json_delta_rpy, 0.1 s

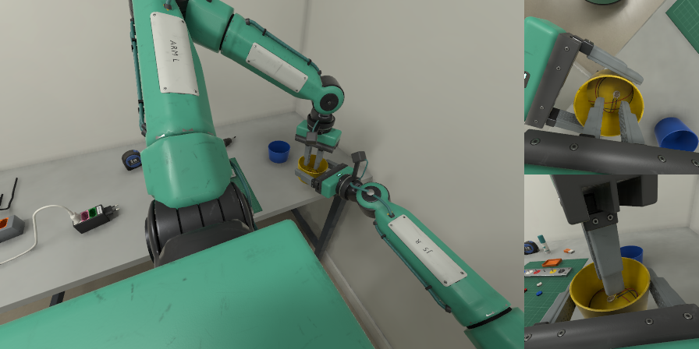R 414 468 116, -21 96 -17, 98 21 1, 88. L 414 464 135, 1 0 -100, -53 85 0, 22. Camera 87 80 535, 28 67 -68, 92 -39 0

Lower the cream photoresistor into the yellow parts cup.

{"right": {"grip": 0.71}, "left": {"position": {"x": -0.6, "y": 1.5, "z": 6.2}}}
